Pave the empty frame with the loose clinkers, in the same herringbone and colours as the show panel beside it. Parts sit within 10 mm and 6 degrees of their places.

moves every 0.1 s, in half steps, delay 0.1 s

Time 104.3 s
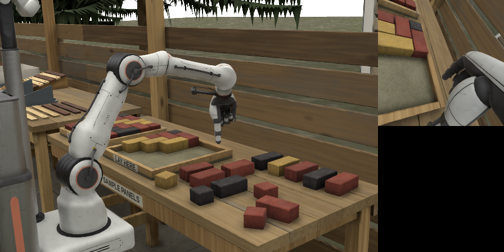C514 R526630720499600500507500600084t521495677i521638678m509562605r486557594l469555585e447548626

R575500447500536497500
R577500446499536498500
R575500447499536498500
R579500445499536498500
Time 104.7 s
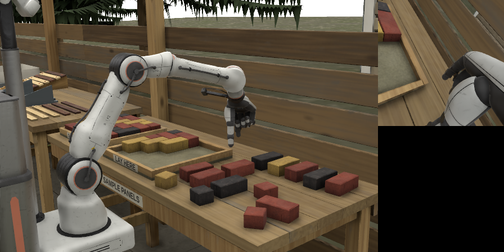C514 R543631708499600500534500594084t521495677i521638678m509562605r486557594l469555585e449548623

R580500444499536498500
R585500443498536497500
R585500443499536496500
R585502443500534497500
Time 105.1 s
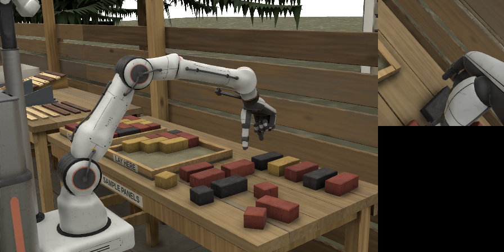C514 R560631696499600500558501581084t521495677i521638678m509562605r486557594l469555585e454550621

R585506443499532498500
R572514450499526498500
R561518458498522497500
R543516470498514497500
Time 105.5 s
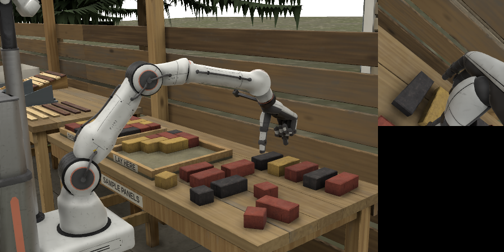C514 R578633684498600501575501566084t521495677i521638678m509562605r486557594l469555585e461555620

R524512486
R510506493
R502500496
hold
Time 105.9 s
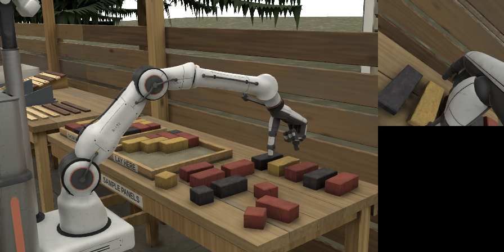C514 R585636680499600500579501561084t521495677i521638678m509562605r486557594l469555585e465558619

hold
hold
hold
R497498502
hold
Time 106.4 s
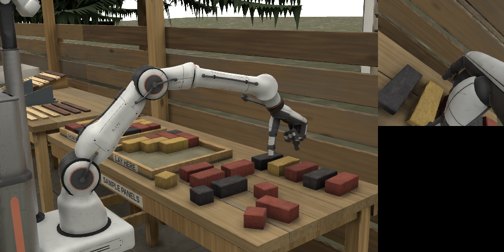C514 R585636679500600500579500561084t521495677i521638678m509562605r486557594l469555585e465558619

hold
R497498500
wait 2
R499516498
R499536498
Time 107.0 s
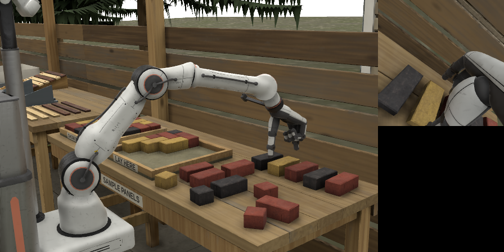C514 R584636680500600500579500561084t521495677i521638678m509562605r486557594l469555585e465558620

R498544497
R497536500
R497526500
R499518498
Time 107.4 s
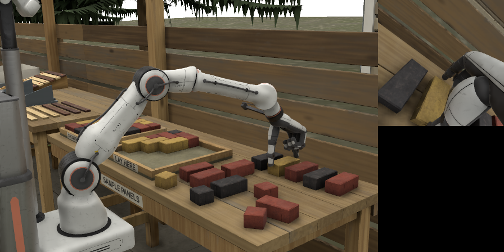C514 R584645680500600500579500561084t521495677i521638678m509562605r486557594l469555585e466559620

R499506498
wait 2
Rt500503500i500499500
Rt500509500i500493500
Rt500512500i500490500
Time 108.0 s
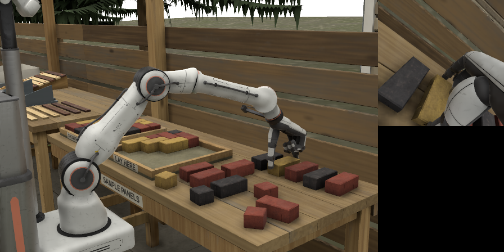C514 R584647680500600500579500561082t521496677i521637679m509562605r486557594l469555585e466559620

Rt500499500i500495500
Rt500514502i500490502m500500498r500500498l501501498
Rt501529501i501475502m500499495r500500496l501501496
Rt502543499i502463501r500500496
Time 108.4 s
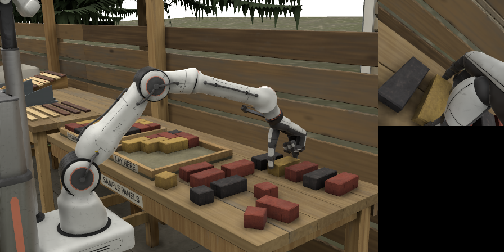C514 R584647680500600500579500561078t521499677i521633679m509562604r486558593l470556584e466559620

Rm500500495r500500496l501501496
Ri503461499m500500495r500500496l501501496
Rr500500496
Rm500500496r500501496l500501497
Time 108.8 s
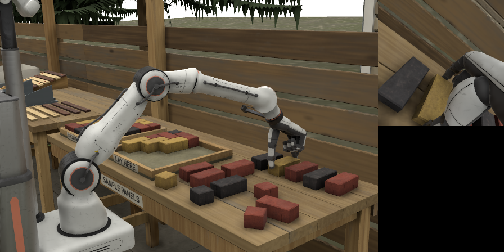C514 R584647680500600500579500561075t522501677i522633679m509561597r486558587l470557578e466559620

R497496500m500500496r500501496l500501497
R497484500
R497464500m500501496r499501496l500501497
R499432498
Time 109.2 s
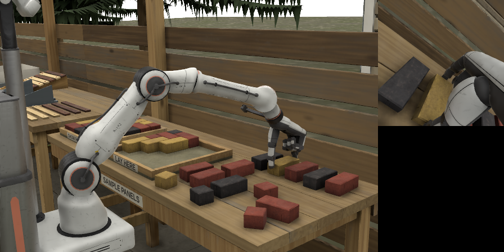C514 R584646680499600500579501561075t522500677i522633679m509561593r486558583l470558575e466559620

R494410502
R470412521m500502498r500502498l500501499
R444430542
R425460557500500500500
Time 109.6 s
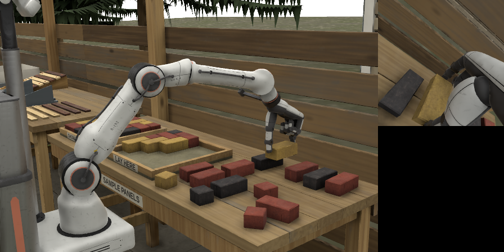C514 R580630683500600500579500561076t521500677i522633679m509563590r486560580l469559573e462556619

R420484560
R417496563
R414496562
R416496561
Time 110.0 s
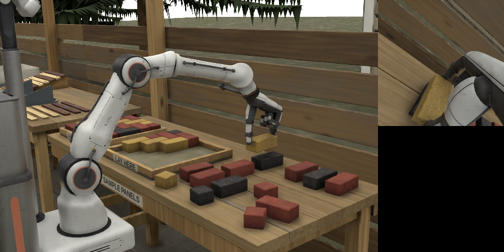C514 R563627697500600500579500561077t521500677i522633679m509564589r486560580l469560573e451549621

R416496561
R419498562
R417498563
R417498560500502500500
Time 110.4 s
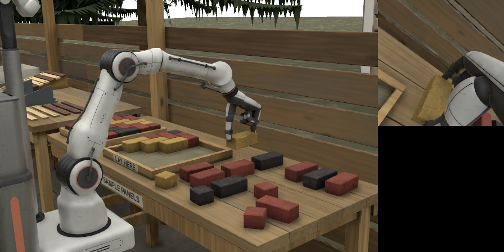C514 R545628711500600500579500561077t521500677i522633679m509564589r486560580l469560573e442545623

R416496561
R417496560t503541498i501462499
R417496563
R417498563
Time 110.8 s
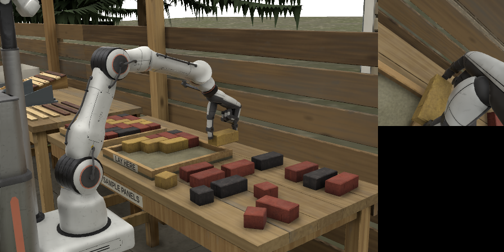C514 R527628725501600500580499560077t522501677i522633679m509564589r486560580l469560573e435543626

R417498560
R416498561
R417496560501500502500
R429496552
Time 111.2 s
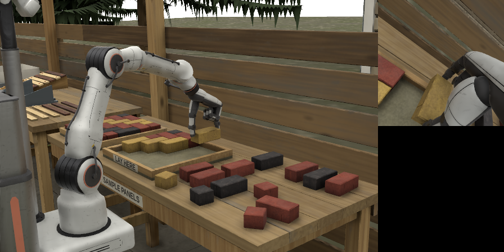C514 R510629739501600500580499560076t523501677i521634678m509564589r486560580l469560573e430543629

R440496544
R461496527
R475494517
R487494506
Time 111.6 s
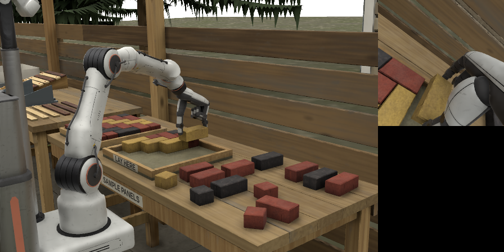C514 R498630748500600500580500560076t523501677i521634678m509564589r486560580l469560573e427544634

hold
Rt500539499
hold
hold
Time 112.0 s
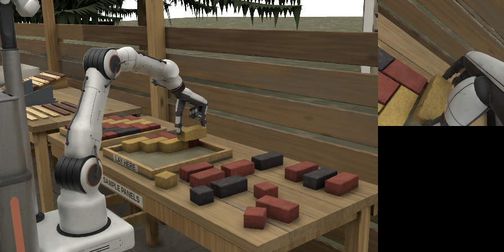C514 R497630749500600500580500560076t522501677i521633678m509564589r486560580l469560573e427544634

hold
hold
R501492494
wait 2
R500494497
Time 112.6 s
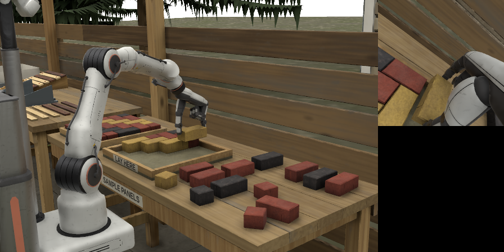C514 R497629748500600500580500560076t522501677i521633678m509564589r486560580l469560573e427544634

hold
R499502498
R499518498
R499534498
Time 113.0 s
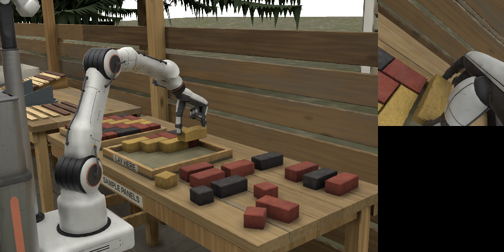C514 R497631748500600500580500560076t522501677i521633678m509564589r486560580l469560573e427544634

R499542498
R497538500
R500532503
R501520504
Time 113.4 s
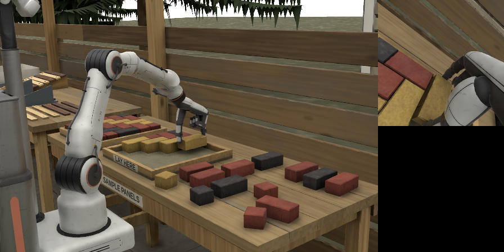C514 R497640749500600500580500560076t522501677i521633678m509564589r486560580l469560573e428545636

R500512503
R498506501t500520501i501480502
R499500498t501500500i501500500
Rt500499500i500501500
Rt500499500i500501500
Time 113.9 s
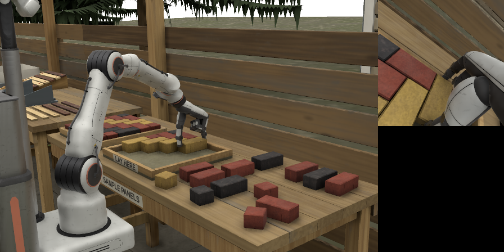C514 R497644750500600500580500560079t522499677i521635678m509564589r486560580l469560573e429546638

Rt500499500i500501500
Rt500498500i500502500
Rt501498500
hold
Rt500498500m500498507r500500504l501497504
Ri500501500m500497510r500498505l500498504
Rm500497511r500497510l500498506
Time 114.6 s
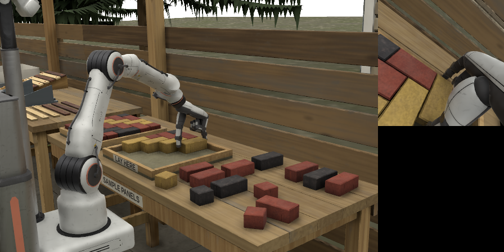C514 R497644750500600500580500560084t522495677i521638678m509564590r486560580l469559573e429546638

Rm500500509r500499506
Rr500500505l502497505
Rm500501504r500500503l502498504
Rr500499504l501499504
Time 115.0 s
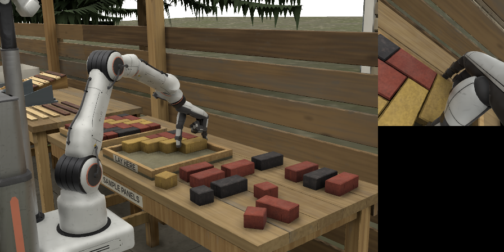C514 R497644750500600500580500560085t522494677i521639678m509562603r486558589l469556580e429546638

R500488497t499498500i500502500
R500470497r500499502l500500502
R496450488500506500500t500499500
R492434471500514500500
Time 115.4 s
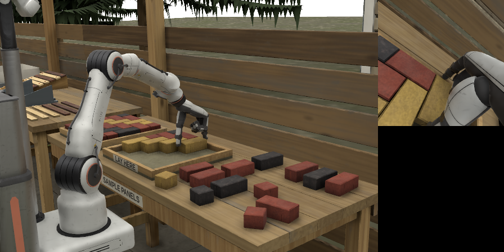C514 R497641750500600500580500560087t521493677i521641678m509562605r486557593l470555584e429546637

R487438446500522500500
R482462422499530498500
R479488410497534500500t500505500i500495500
R479498407498536501500t500511500i500489500
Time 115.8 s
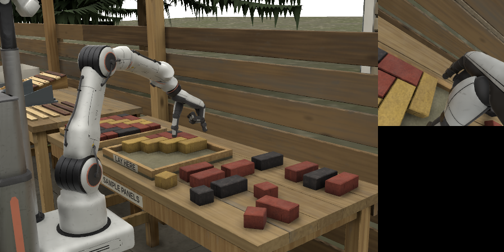C514 R495630740500600501588499547087t521493677i521641678m509562605r486557594l470555584e423541628

R478500408498536501500t500511500i500489500
R478500413497536500500t500511500i500489500
R481502416497536500500t500511500i500489500
R482502418496536501500t500511500i500489500
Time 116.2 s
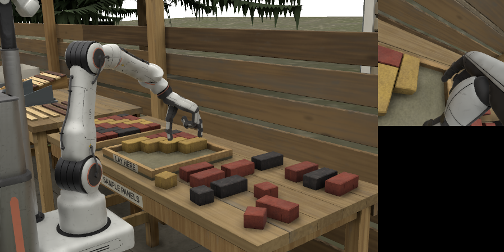C514 R490630721501600502598499522069t521505677i521628678m509562605r486557594l470555584e417537617

R482502418497536502500t500510500i500489500
R480502419497536502500t500509500i500489500
R480502419496536501500t500509500i500490500
R480502419496536501500t500507500i500495500
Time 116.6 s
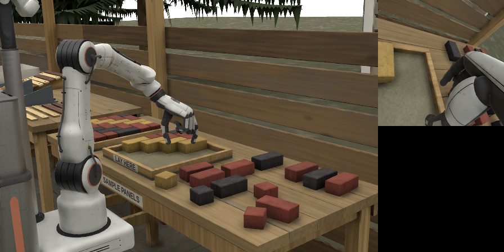C514 R485630704500600502600500495049t521518677i521614678m509562605r486557594l470555584e412535608

R482504418497536502500t500502500i500497500
R481504416498536501500t500498500
R481502416497536500500t500503499i501494499m500500499r500500499l500501499
R480502412496538501500t500502500i500499500m499500500r499500500l500501500
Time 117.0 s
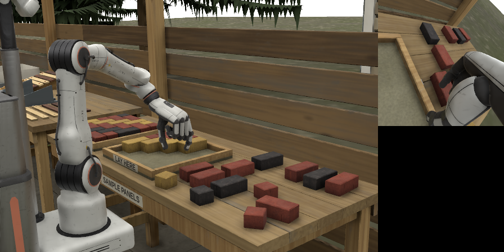C514 R481631686500600502595500469041t522523677i521608678m509562605r486557594l470555584e409535600

R480504409497538502500i500501500
R478508406497536502500m500500501r500500501
R479512410497534502500
R481518420497530502500
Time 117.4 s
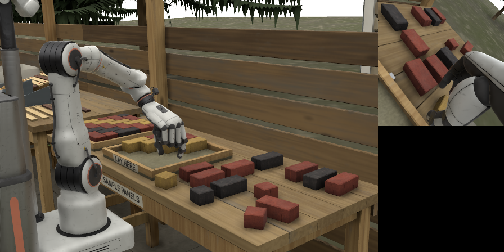C514 R476632668501600502583500444038t522525677i521607678m509562605r486557594l470556584e405535591

R487518439496520501500
R490516458497510500500
R496512476
R498506490
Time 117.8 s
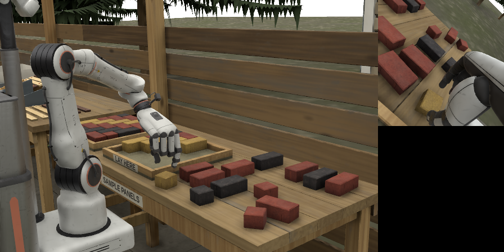C514 R473635654501600501574500432039t521525677i521608678m509562605r486557594l470556584e401536585

hold
R500500500498500501500
hold
R500508497
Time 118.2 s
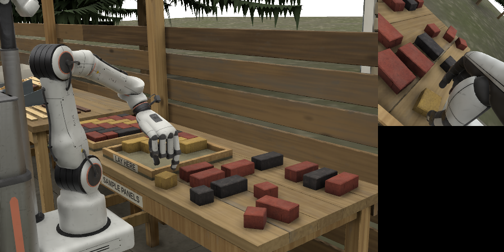C514 R472636653500600500573500432039t521525677i521608678m509562605r486557594l470556584e401536584

R502526496
R502540496500498500500
R500540497
R500532497
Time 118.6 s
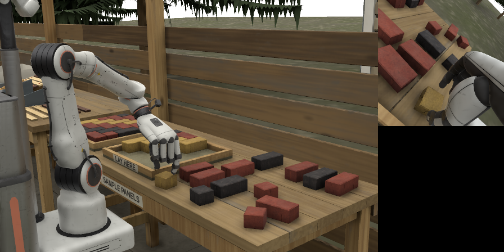C514 R473641653500600500574500432039t521525677i521608678m509562605r486557594l470556584e402536586

R500522497
R499512498
R500504500
hold
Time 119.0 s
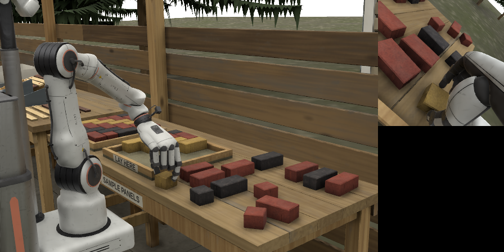C514 R473646652500600500574500433039t521525677i521608678m509562605r486557594l470556584e403535588

hold
Rt500507500i500494500
Rt500513500i500489500
Rt500513500i500488500
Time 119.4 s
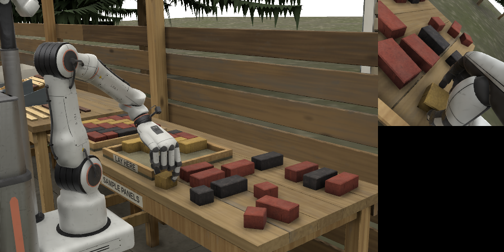C514 R473646653500600500574500433035t522527677i521605678m509562605r486557594l470556584e403535588

Rt500507499i500494499r500500499
R500502497t502520495i503480495m500500496r500501497l501500497
Rt503534490i505467490m500499495r500500496
Rt503538489i505463489r500500496l501501496
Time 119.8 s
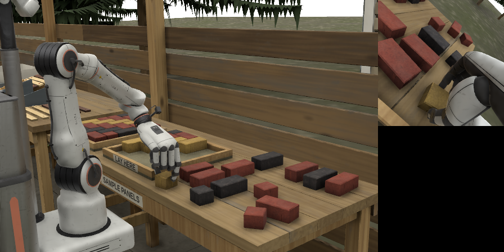C514 R473647652500600500574500433032t522529677i522603678m509562603r486557592l470556583e403535588

Rt503539488i505462488m500500495r500500496l501501496
Rt503539489m500500495r500500496
Rr500501496l500501497
Rm500500496r500501496l500501497
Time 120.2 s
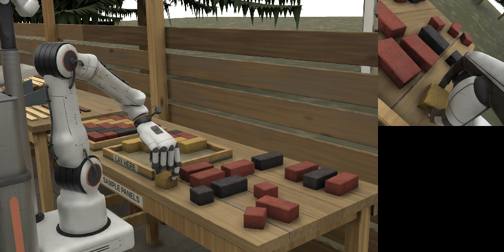C514 R473647652500600500574500433031t521530677i523603678m509561597r486557587l470557578e403535588

R500490500m500500496r500501496l500501497
R500476500
R500450500m500501496r499501496l500501497
R501424502
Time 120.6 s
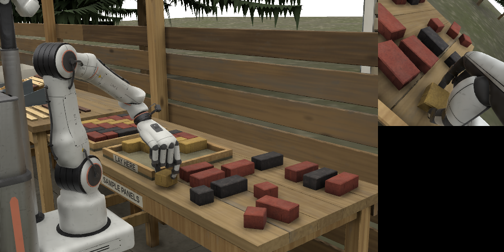C514 R473643653500600500574500433031t521530677i523603678m509561593r486558583l470558575e403536587

R508416519500490500500
R523430550498476501500m500502498r500502499l500500499
R533454575498468501500
R539480585500464500500
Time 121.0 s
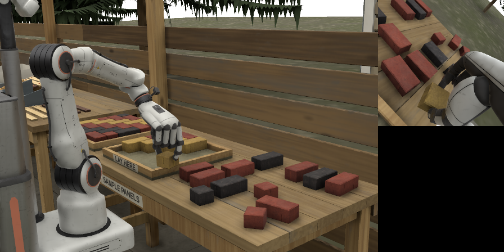C514 R476628660500600500581500442032t521530677i523603678m509563589r486559580l469559573e401536584

R539494585502464499500t505539488r499502499
R537500581502464499500
R534500581502462499500
R534500576504462499500
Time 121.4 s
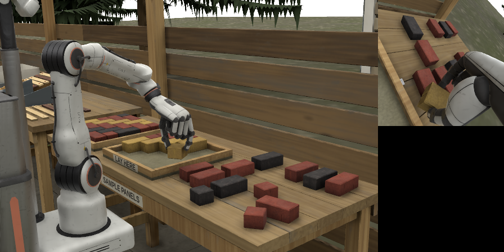C514 R484627678499600498594500465032t522530677i523603678m509564589r485561579l469559572e407535595

R534500576504462499500
R533500575503462498500
R533500575503462498500
R533498572504464499500
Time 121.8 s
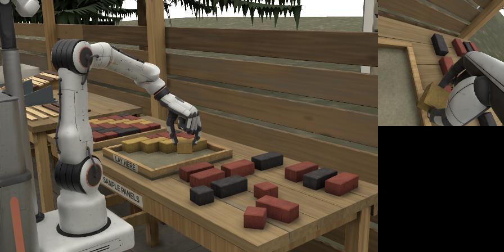C514 R491628695499600498600500493032t522530677i523603678m509564589r485561579l469559572e411535604

R534498574504464499500
R534500576504464499500
R533500579504462499500
R533500579504462499500
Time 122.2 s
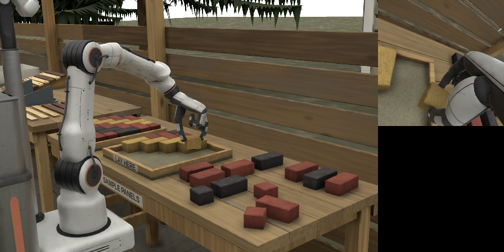C514 R499629711499600498598501520032t522530677i523603678m509564589r485561579l469559572e417536613

R536498580506464498500
R538498586506464498500
R537498581504466499500
R533498575504470499500
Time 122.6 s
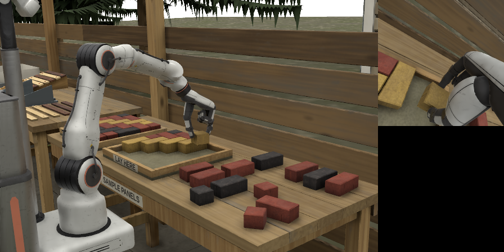C514 R507629729500600498589501546032t522530677i523603678m509564589r485561579l469559572e424540624

R527498559504476499500
R517496539504484499500
R509496520504492499500
R503494508
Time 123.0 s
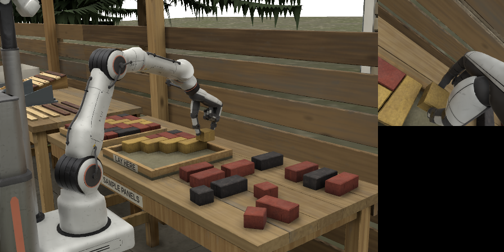C514 R512630741499600498580501559032t523530677i523603678m509564589r485561579l469559572e432545633

hold
hold
hold
R499512496502502499500
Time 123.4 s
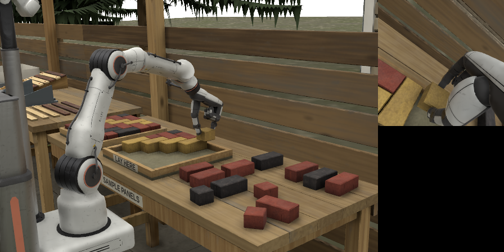C514 R512630741500600499580500560032t523530677i523603678m509564589r485561579l469559572e432545633

R500530493
R498542494
R500540497
R501536502
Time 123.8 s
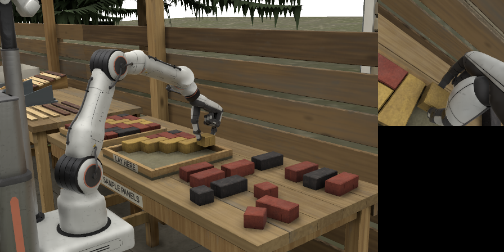C514 R512637741500600500581500559032t523530677i523603678m509564589r485561579l469559572e432545634

R501530504
R500518503
R500510500t502529493i502471492
Rt501510498i501490498
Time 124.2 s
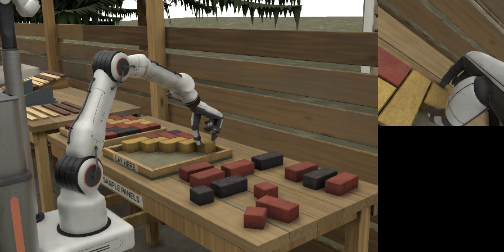C514 R513643742500600500581500559032t523530677i523603678m509564589r485561579l469559572e434547636

Rt500499500i500501500
Rt500499500
Rt500499500i501502500
Rt500499500i500503500
Rt500496499i500505500m500499503r500499502l500499502
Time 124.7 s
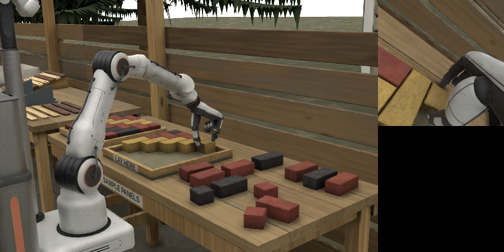C514 R513644742500600500581500559037t522527677i523605678m509564589r485561579l469559572e434547636

Ri499505500m500499508r500500505
Rt499498500i499504500m500499508r500499506l501497507
Rt499501500i499503500m500500509r501495506l501499504
Ri499502500m500500508r500496506l501498508
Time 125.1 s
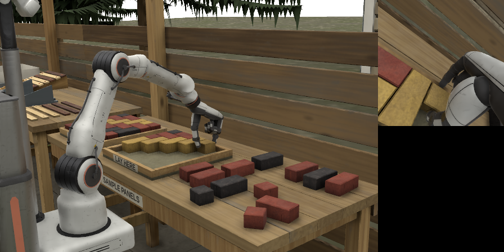C514 R513644742500600500581500559042t522523676i522610678m509563596r486560585l469557577e434547636

Rm500499507r500500505
Ri499500500m500499505r500501505l501499505
R499496498t500499500r500500503
R499480498i500499500r500500502l501500501
